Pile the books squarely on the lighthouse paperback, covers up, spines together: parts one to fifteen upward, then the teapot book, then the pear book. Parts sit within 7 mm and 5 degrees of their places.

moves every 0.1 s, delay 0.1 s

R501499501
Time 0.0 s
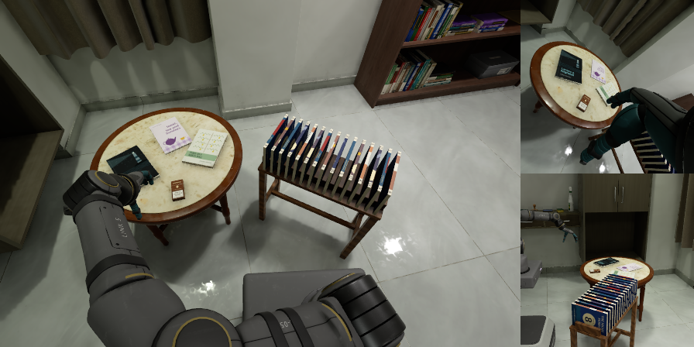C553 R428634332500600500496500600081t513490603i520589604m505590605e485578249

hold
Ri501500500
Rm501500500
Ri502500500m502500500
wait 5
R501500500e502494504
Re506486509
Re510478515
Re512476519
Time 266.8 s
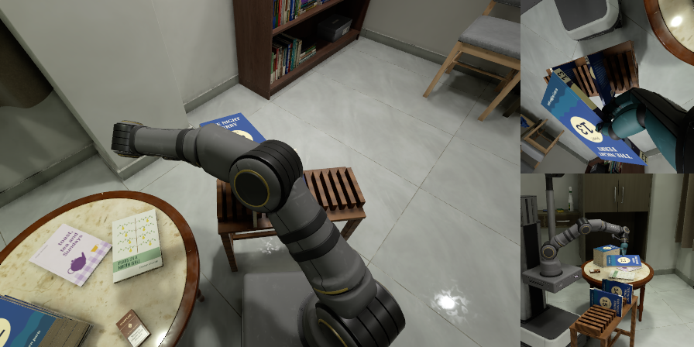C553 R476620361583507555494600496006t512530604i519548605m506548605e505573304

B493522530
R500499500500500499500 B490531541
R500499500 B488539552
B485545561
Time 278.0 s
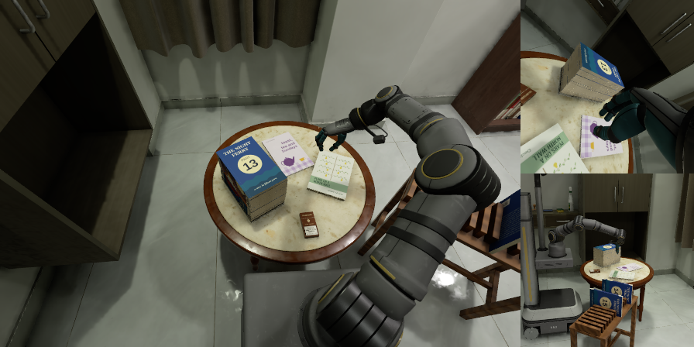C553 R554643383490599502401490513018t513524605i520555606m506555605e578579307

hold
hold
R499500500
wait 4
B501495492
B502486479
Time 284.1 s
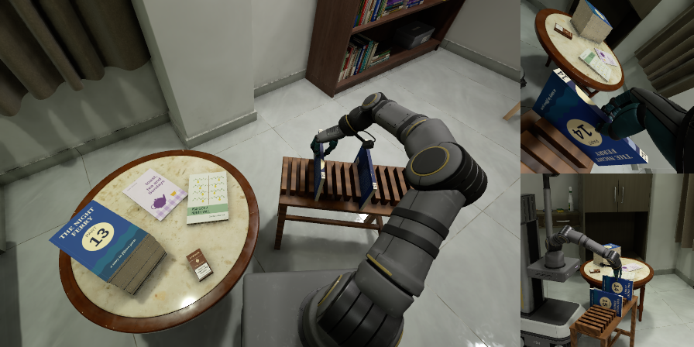C553 R552646384498600500401498512006t512530604i521547605m505548605e575578309

R499419500500499497500
R489432501500496495500
R477452502500493490500
R464481504499489484500
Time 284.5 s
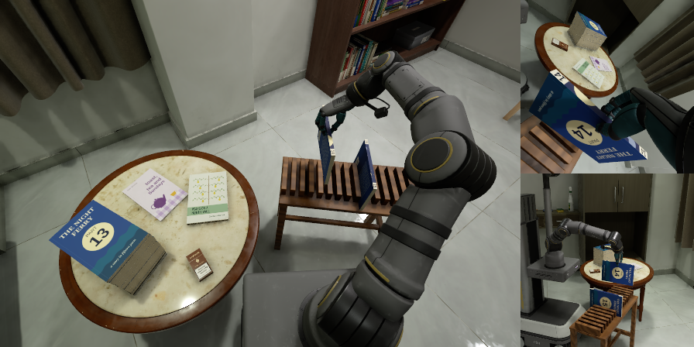C553 R549622385504600500400504508006t512530604i521547605m505548605e569570308

R456503505500487480500
R452517505500486477500
R451520504501487476500
R452519502502487475500t504522491
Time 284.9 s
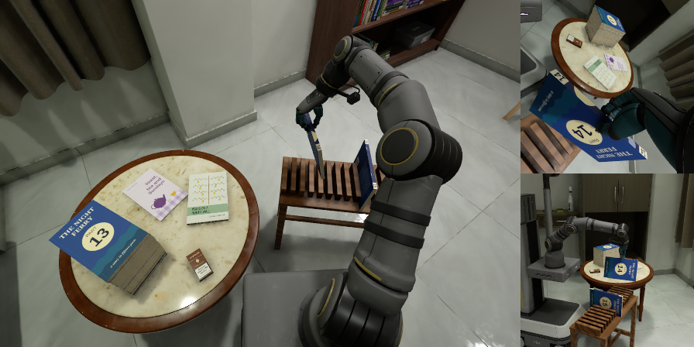C553 R537624386526597502404526495006t512530604i521547605m505548605e560569311

R452516500504488475500
R454512497505489475500
R454508495506490474500
R455504491506491474500
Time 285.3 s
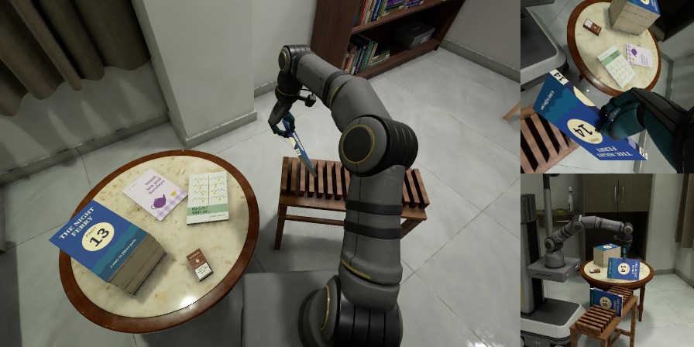C553 R520630386555582512419557483006t513529604i521547605m505548605e543569315

R456501488507491474500
R457497484507492475500
R457494482508492475500
R456491478509491475500
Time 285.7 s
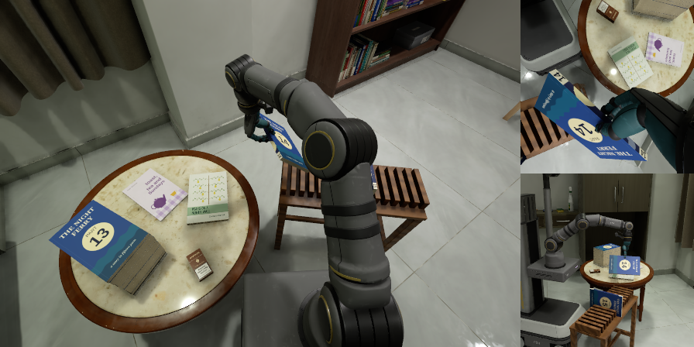C553 R505629382575561525442579481006t513529605i521547605m505548605e528569314

R456489475510491475500
R456486471510490476500
R456484468510489477500
R456482465511488478500
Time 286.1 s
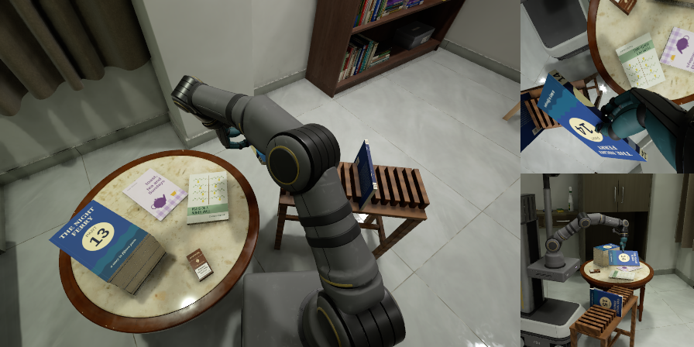C553 R491624373585534540469594486006t513529605i521547605m505548605e515570309

R457482465511488480500
R464484469510490483500
R473487476507492487500t504523490
R485492486504496492500
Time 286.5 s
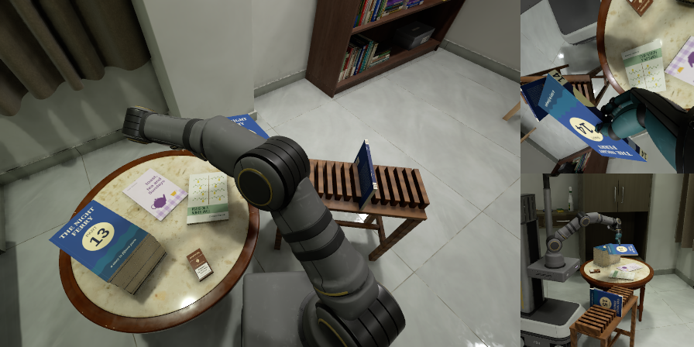C553 R478618363584511553491599495006t513529605i521547605m505548604e505571303

hold
hold
hold
R501499500
hold
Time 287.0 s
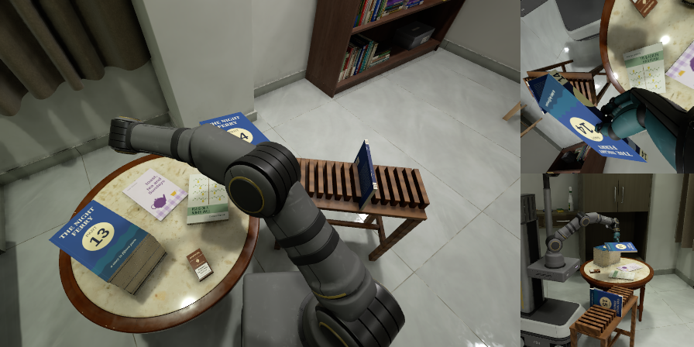C553 R476617361584507554494600496006t513529605i521547605m505548604e503571302

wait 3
B500502503
Rt504524490i496488495m500492497 B498509514
B496519529
B493530544
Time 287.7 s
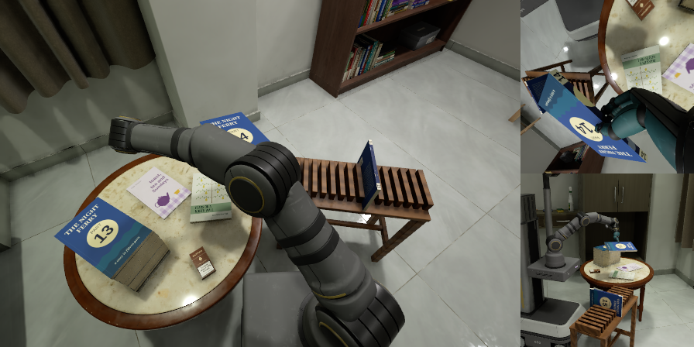C553 R475617361584508554494600496006t513529605i520547605m506548605e504571302

R500499500 B491538557
B489544567
B488547573
B487549576
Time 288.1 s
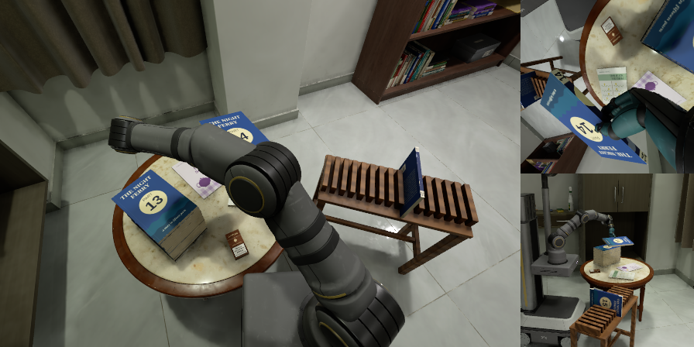C553 R476617362584507554494600496006t513529605i520547605m506548605e507571303

B488548575
B489545570
B490539561
B492532549
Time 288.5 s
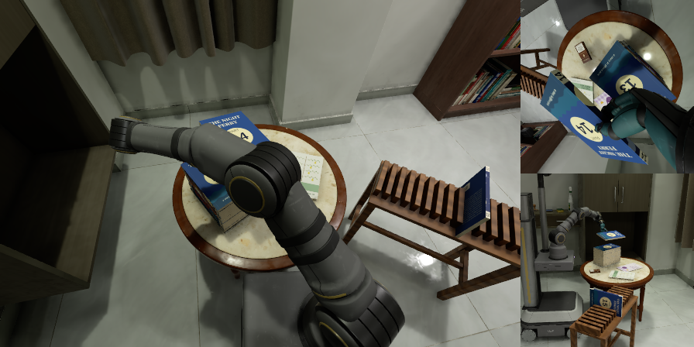C553 R476617362584507554494600496006t513529605i520547605m506548605e504571302

B495523535
B498513520
hold
hold
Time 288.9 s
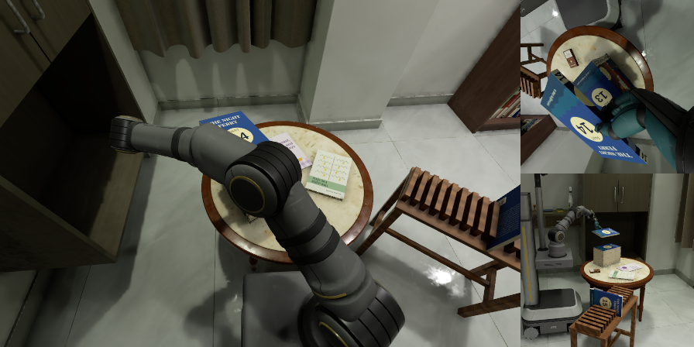C553 R476617362584507554494600496006t513529605i520547605m506548605e504571302

hold
hold
hold
Ri498489495m499493497
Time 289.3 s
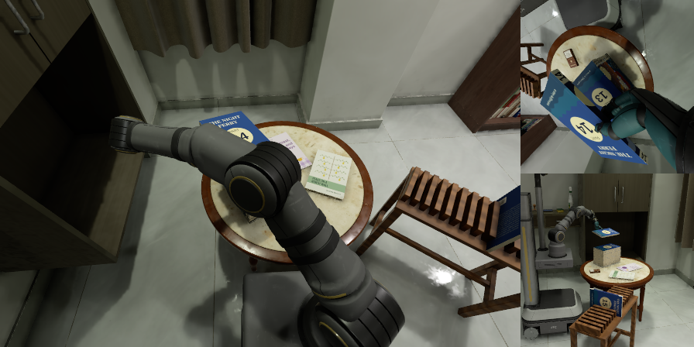C553 R476617362584507554494600496006t513529605i520547605m506548605e503571302

hold
hold
R501508500
R501519500
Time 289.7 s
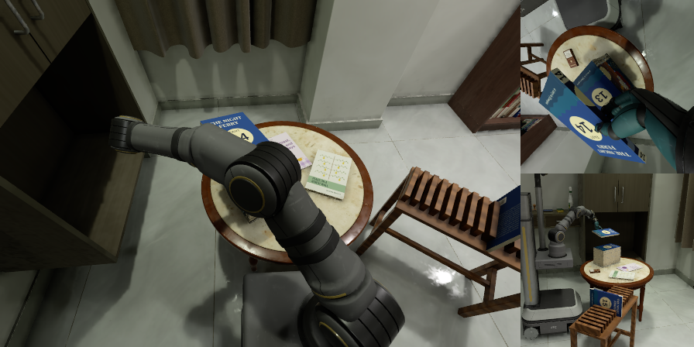C553 R476617362584507554494600496006t513529605i521547605m506548605e503571302

R502537499501500500500
R501550499
R501556499
R501554499501500501500
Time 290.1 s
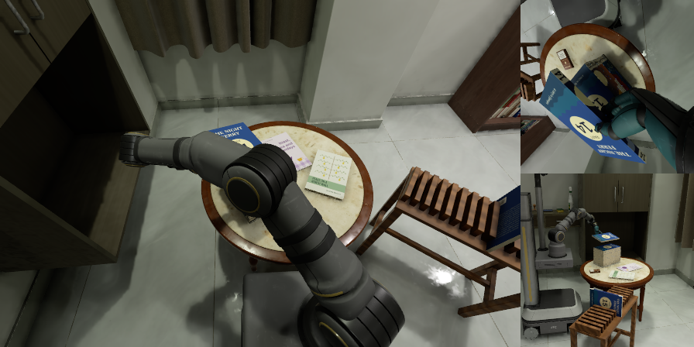C553 R476632361584507554494600497006t513529605i521547605m506548605e501576304

R501545499
R501537498500500500500
R500528499
R500521499499499499500
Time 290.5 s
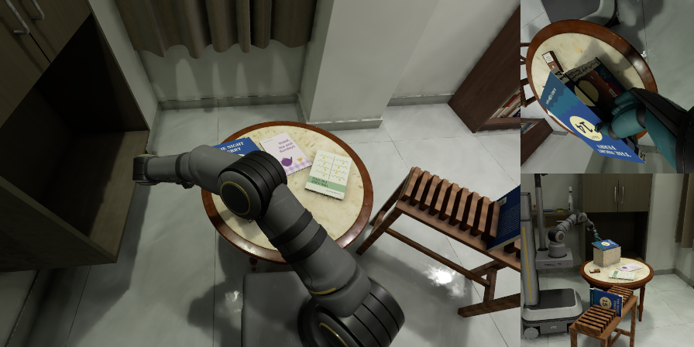C553 R476646361584507554494600497006t514529605i521547605m506548605e499581306

R500512500
R500505500
R500501500499500500500
hold
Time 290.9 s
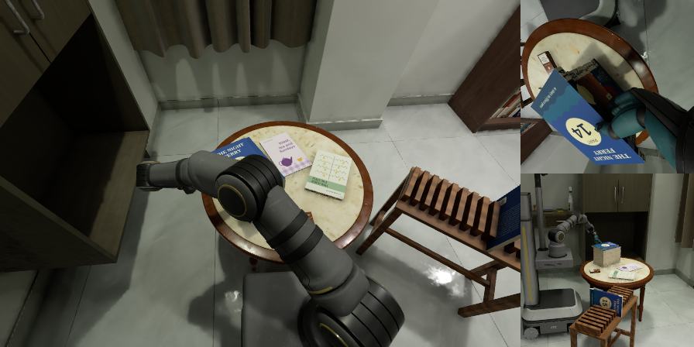C553 R476650361583506555495600497006t514530605i521548605m506548605e498583306

hold
Rt502518493i497491497m499494497
R500500500t501506498i499497499m500498499
Rt500499500i501500500m500501500
R501501500t500499500i501501500m500501500
R500501500t500499500i500502500m500502500
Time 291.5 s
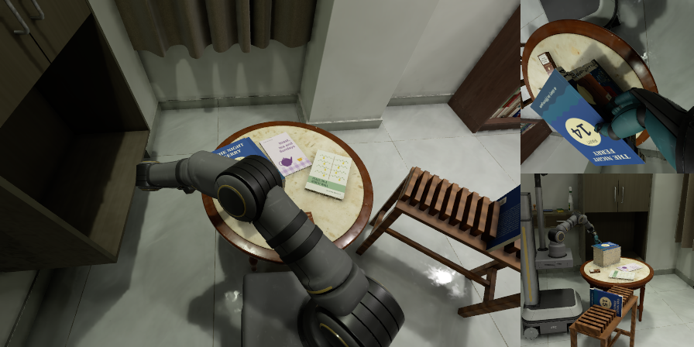C553 R476650361583507555495600496009t514528605i522549606m506550605e498584306

R498500498t500498500i500502500m500502500
R493500495500499500500t500495500i500505500m500505500
R489499491500497500500t500494500i499506500m500506500
R487498488500495500500m499505500
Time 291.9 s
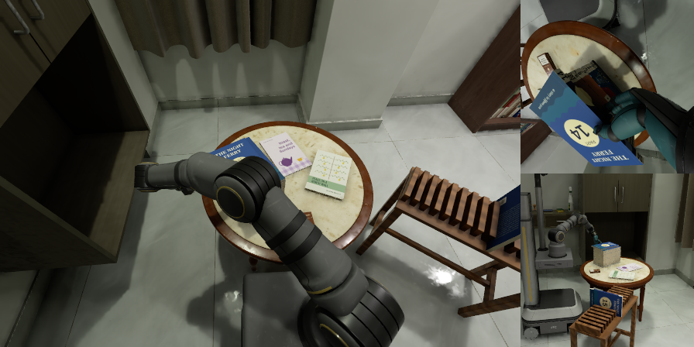C553 R474650359583507556495600496018t513523605i521554606m506554605e497584306

R487496487500492500500t499498500
R493489487500491501500
R500483489500490501500
R506485495500492500500
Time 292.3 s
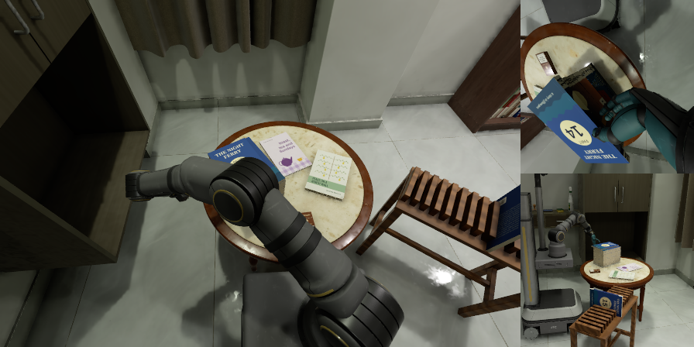C553 R470648356578507562495600496023t513521605i520556606m506557605e496582304

R508491501500495500500
R508497505
R506499505
R505500504
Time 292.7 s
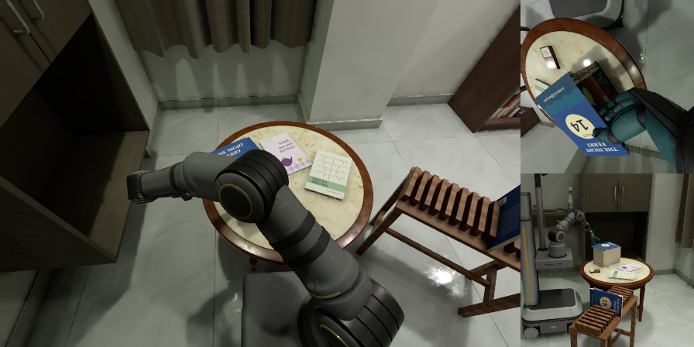C553 R473645356574507567495600495023t513521605i520557606m506557605e499575302

R504500503
R504499502
R504499502
R505499503
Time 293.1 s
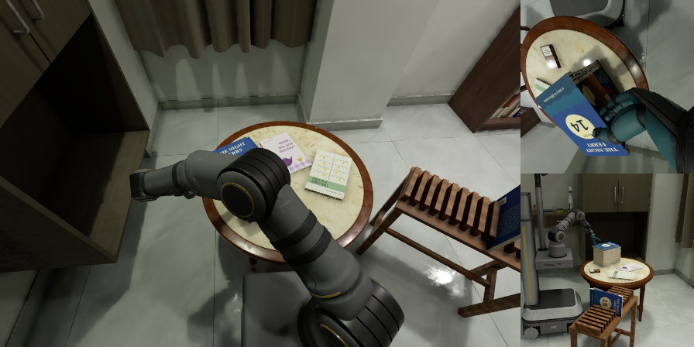C553 R474645357574507567495600495023t513521605i520557606m506557605e500575302

R505500503
R505500503
R504500503
R504499503
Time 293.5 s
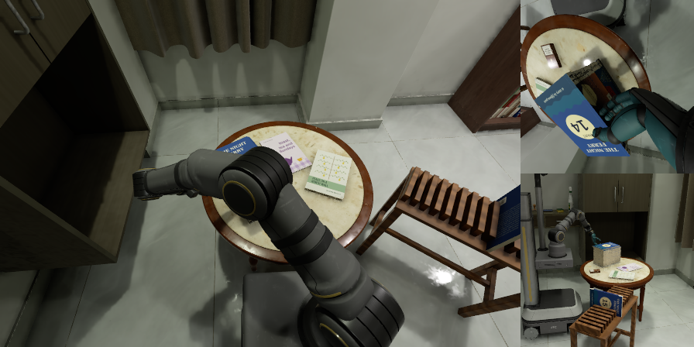C553 R475645358574507567495600495023t513521605i520556605m506557605e501575303

R504499503
R504499503
R504500502i499500500
R504500502i499500500
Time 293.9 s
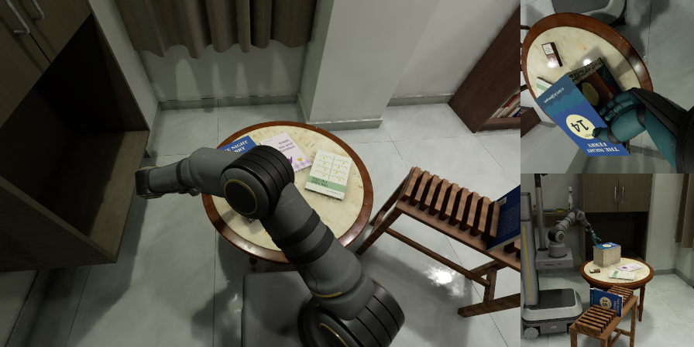C553 R476645359574507567495600495023t513521605i520556606m506557605e501574303

R504500502i499500499
Ri500501499
hold
hold
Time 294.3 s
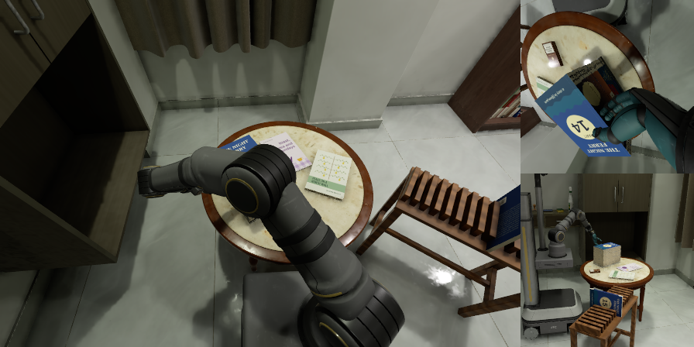C553 R477645359574507567495600495024t513521605i520557605m506557605e502574303

Ri501500501
hold
R500499500t500502500m500498500
R495495495t500504499
R490487490t500508498i499497499m500496499
R491467490499500500500t500501500i500498500m500499500
R499448495497502501500
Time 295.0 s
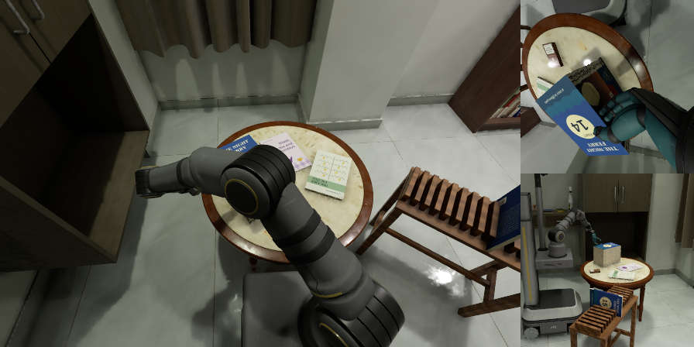C553 R475643357574507567495600495016t513526604i520556605m506554605e501573302

R519446504490507503500e525477499
R538458512483512505500
R551476517477516506500
R554488518476517508500
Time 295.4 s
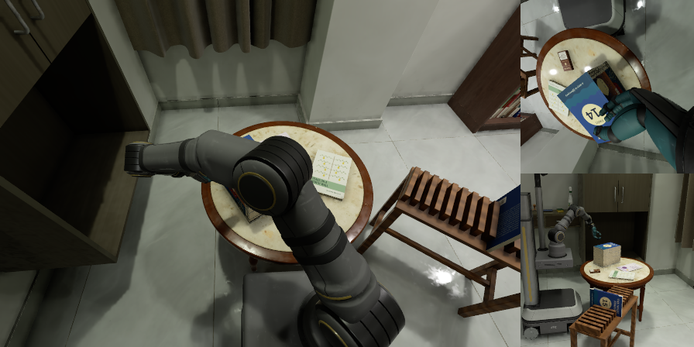C553 R482627358579518559490598483018t513524605i520555606m506555605e511565302

R553496516476517510500
R552500514477517512500
R551503512479517514500
R549505510480516516500
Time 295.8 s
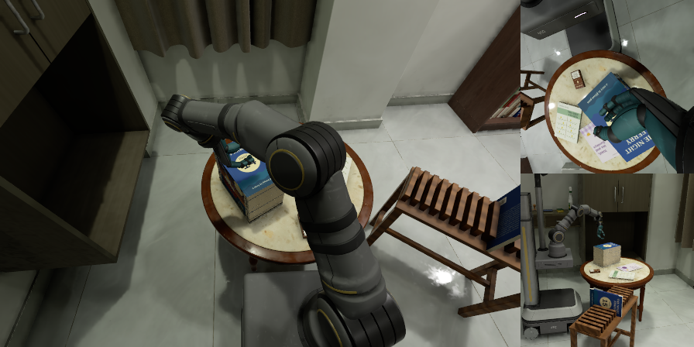C553 R500626363585541534473588460018t513524605i520555606m506555605e521565308

R546506509482516519500
R545507509484515520500
R543507509487515522500
R542507508489515523500
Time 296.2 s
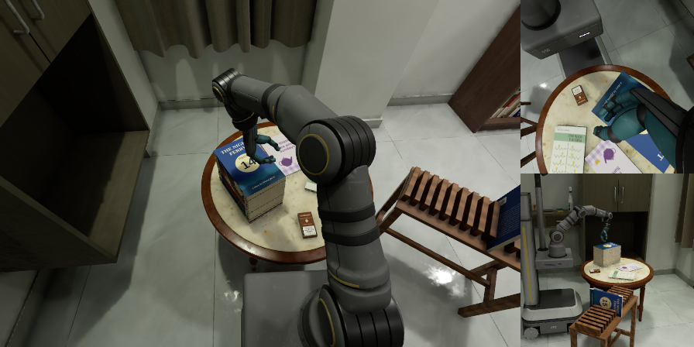C553 R515629365577563508448569451018t513524605i520555606m506555605e533566312

R540507509492515524500
R540507509494515524500
R540508510497515524500
R541508510499515525500
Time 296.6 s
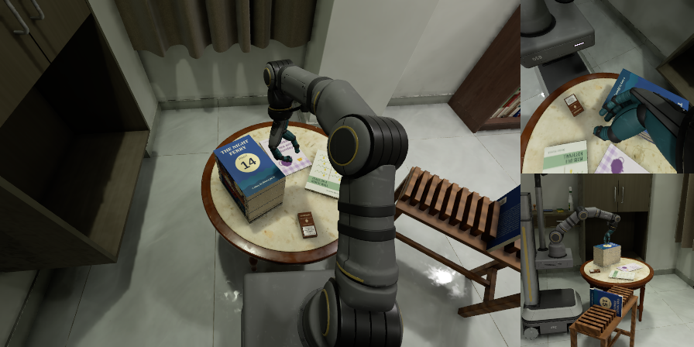C553 R528632367556582489423546457018t513524605i520555606m506555605e545567313

R541508511502515525500
R542508512504515525500
R544510512507515524500
R546512512509516523500
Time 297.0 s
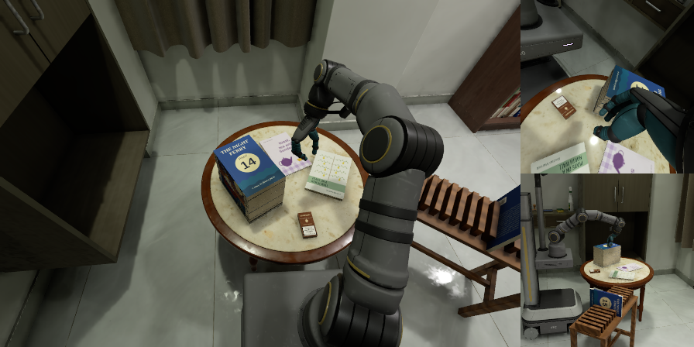C553 R539635370530594483408525470018t513524605i520555606m506555605e555569313

R548514512511516522500
R548515512512516521500
R541513511511514517500
R531510508509511513500
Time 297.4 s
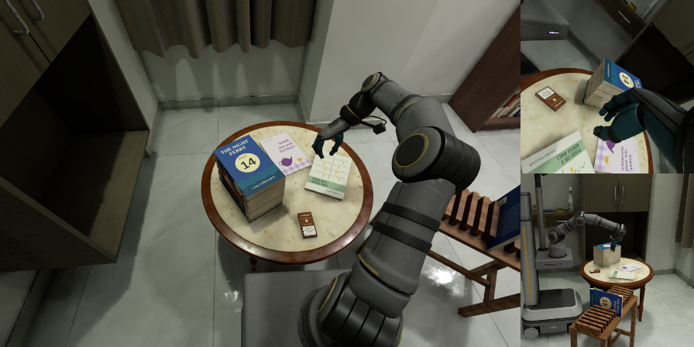C553 R554640375502600491401501490018t513524605i520555606m506555605e569573310

R518506504
hold
R502500501501501501500
hold
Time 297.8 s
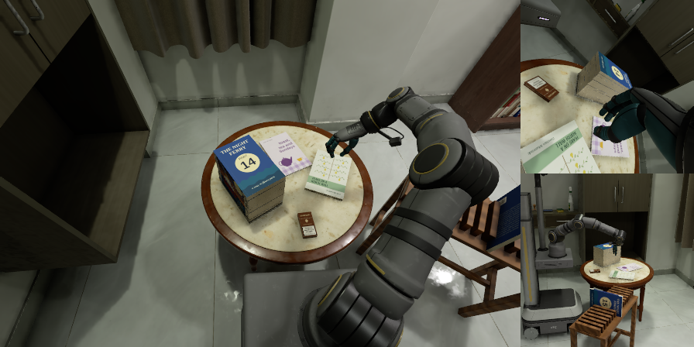C553 R562643377490599500401490499018t513524605i520555606m506555605e575576308

hold
hold
B501495493
B503487481
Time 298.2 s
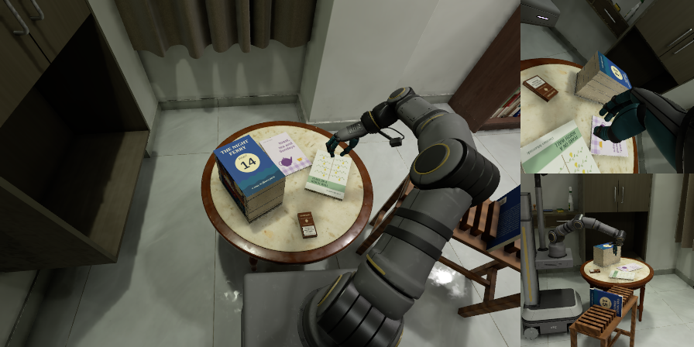C553 R562643377489599500401489500018t513524605i520555606m506555605e575576308

B504476467
B506467455
B507459443
B508453434
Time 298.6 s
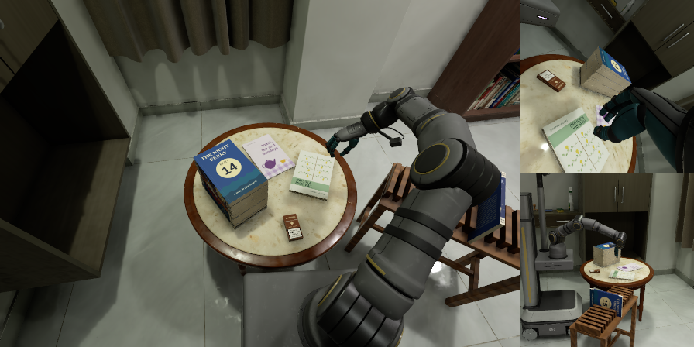C553 R562643377489599500401490500018t513524605i520555606m506555605e579576307

B507448427
B508444423
B508443421
B508444422
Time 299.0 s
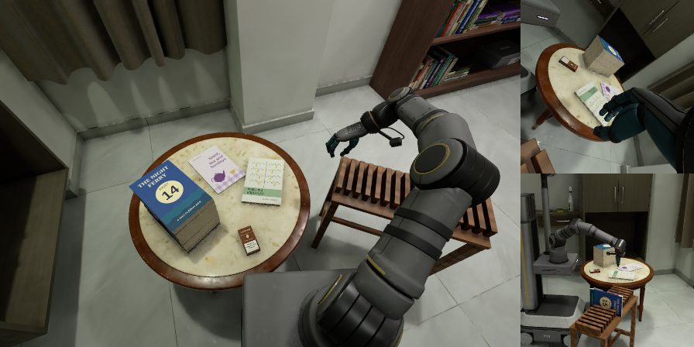C553 R562643377489599500401489500018t513524605i520555606m506555605e575576308

B507447425
B507452431
B507458440
B506465451
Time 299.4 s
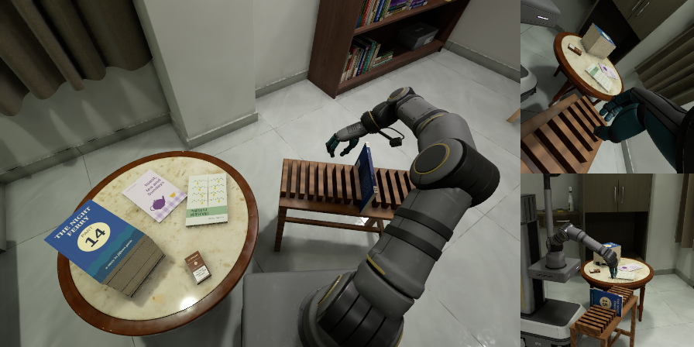C553 R561643377489599500401489500018t513524605i520555606m506555605e578576307

B505474464
B503484477
hold
hold
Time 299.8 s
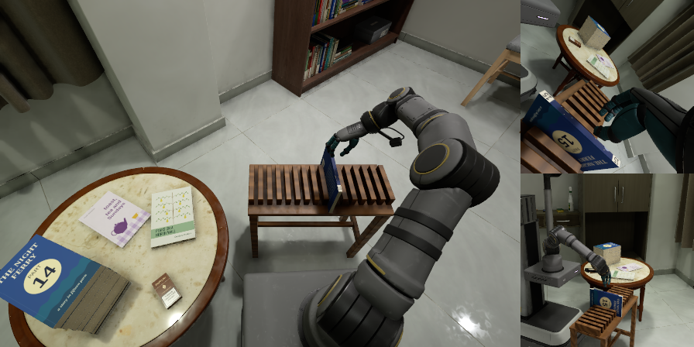C553 R561643377489599500401489500018t513524605i520555606m506555605e575576307

hold
R500500500
hold
hold
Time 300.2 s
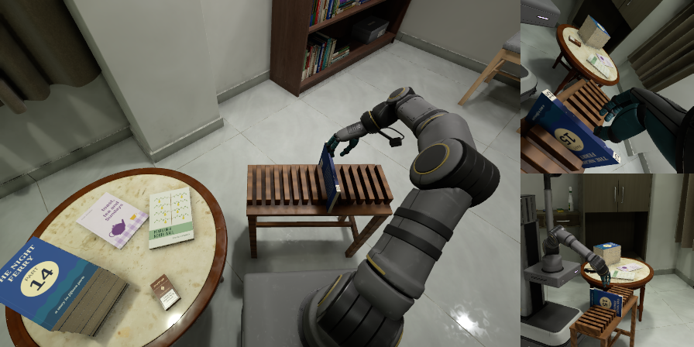C553 R562643377489599500401489500018t513524605i520555606m506555605e575576308

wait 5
R499500500
hold
hold
hold
R499506500
R498513500
R496523500500499500500
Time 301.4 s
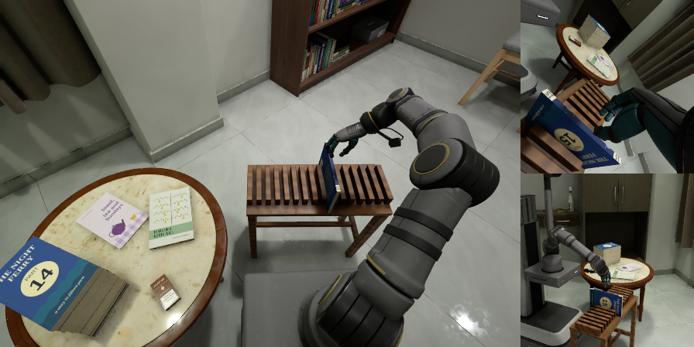C553 R561645377489599500401489500018t513524605i520555606m506555605e575577308

R495528500
R496529500
R498525500
R500521500
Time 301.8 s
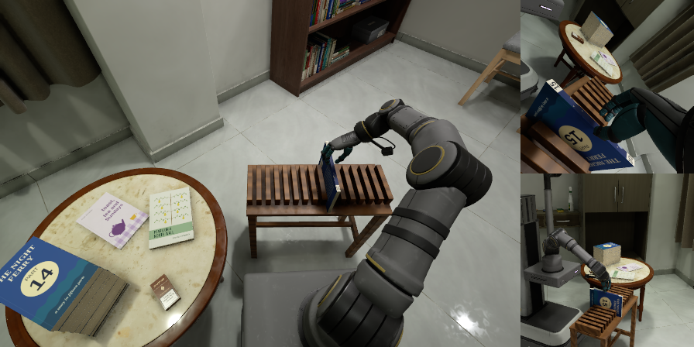C553 R560653377489599500401489499018t513524605i520555606m506555605e576579309

R500516500
R500511500
hold
hold
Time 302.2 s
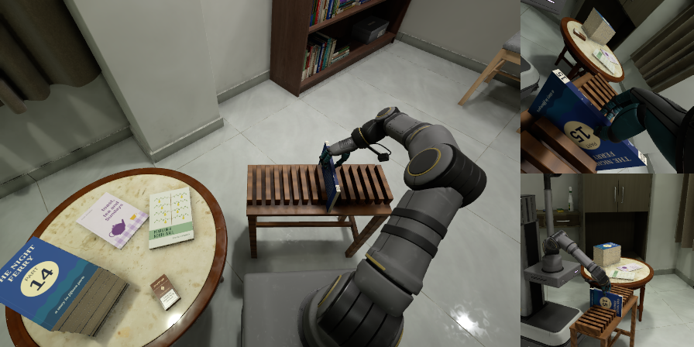C553 R560658377489599500401489499018t513524605i520555606m506555605e577582311

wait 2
R499499500500500499500t500505500i500494500m500495500
hold
R498499500500500498500t500506500i500494500m500494500
Rt500501500i500494500m500494500
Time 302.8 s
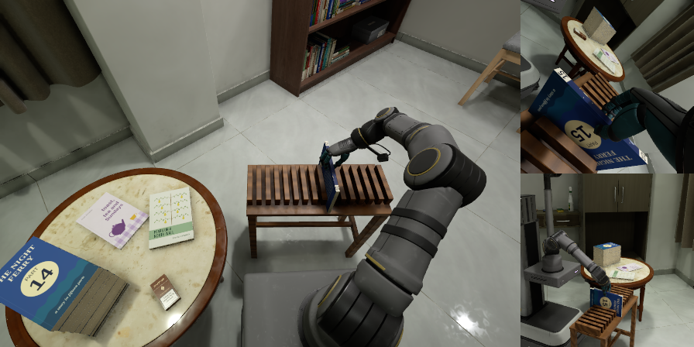C553 R560658377490600500400490499011t513527605i520550606m506550605e576582311

R498500500m500494500
R499500500500500499500t501510497i499496498m500497498
R499500500t502520493i498494497m499495496
R499500500500500499500t503526489i498492496m499493495
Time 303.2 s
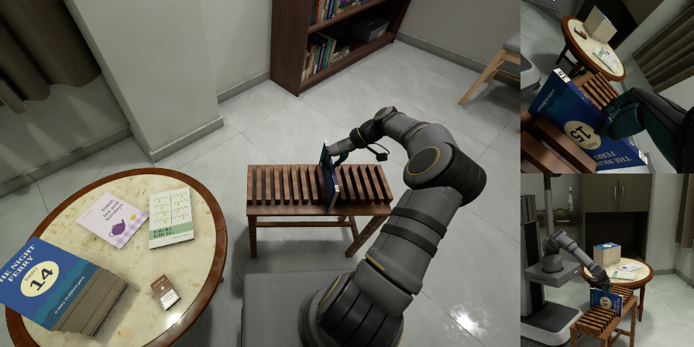C553 R559658377491600500400491499008t513526605i521547606m506547606e576581311

R499498500t503523490i498490496m499491495
R499495500500500499500i497489495m499490495
R501487500500500497500t502521491i497488495
R502477500500500495500
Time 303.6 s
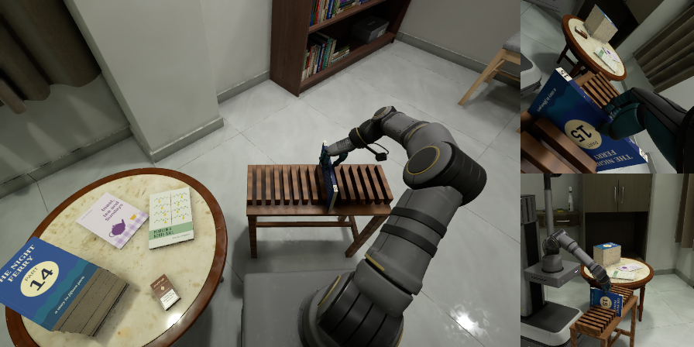C553 R559658377493600500400493499006t513530604i520548605m505548605e575580310

R503458500500500494500
R502440500500500495500
R501425500
R499421500500500498500
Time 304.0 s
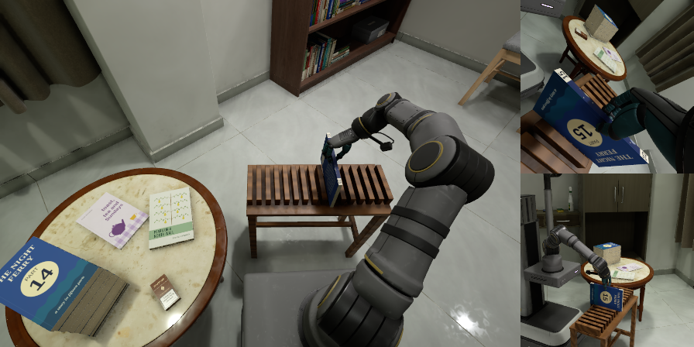C553 R560646377498600500400498499006t512530604i520548605m505548605e573574308

R490430503500498495500
R479446507500495492500
R466474512501492487500
R458498515501490483500
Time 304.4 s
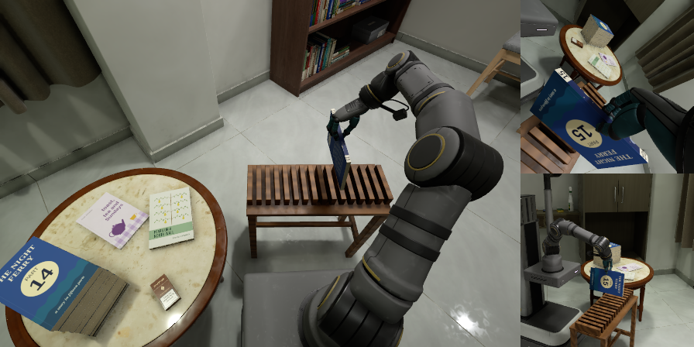C553 R556621378506600501400506496006t512530604i520548605m505548605e565567306

R452513516502489480500
R451517515503489479500
R451516512504490478500
R452515510505492477500
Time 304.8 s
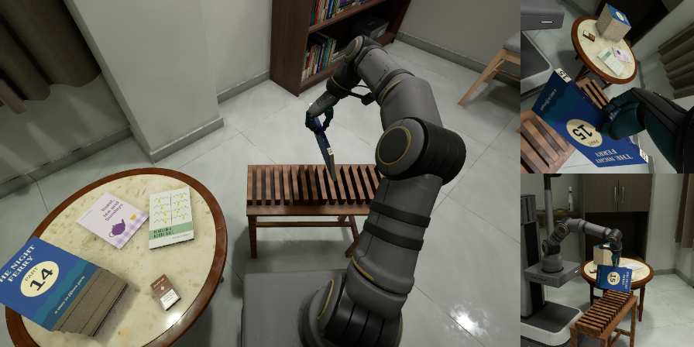C553 R541624384528596505405528484006t512530604i520548605m505548605e554567311

R452512507506493477500
R453509504506494477500
R454505500507494476500
R455502496507494476500
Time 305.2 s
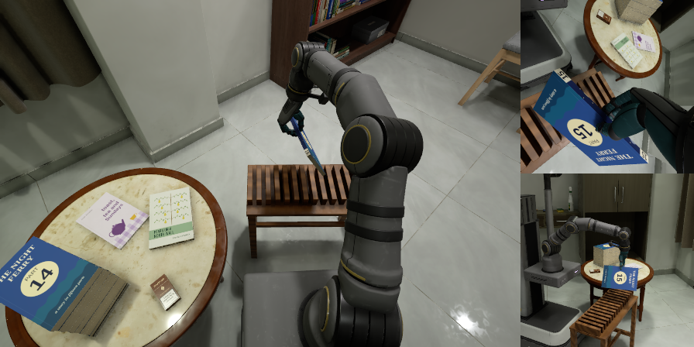C553 R526628386552584514418554479006t512530604i520548605m505548605e541567313

R456499492508494476500
R457497488508495476500
R456494484508495476500
R456491481508494477500
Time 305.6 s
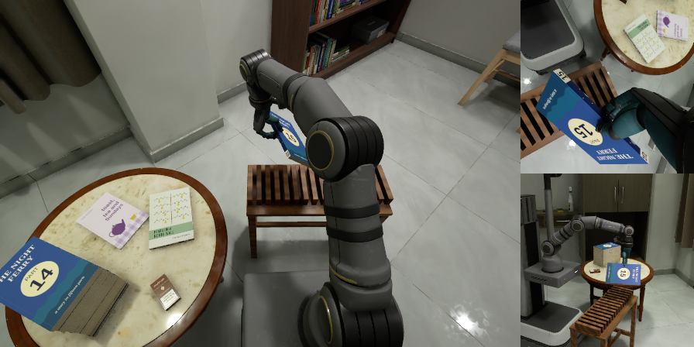C553 R512628384572565524439576480006t512530604i520548605m505548605e527567312

R456488478509493478500
R456486474509492478500
R456484471510492479500
R455483468510491479500
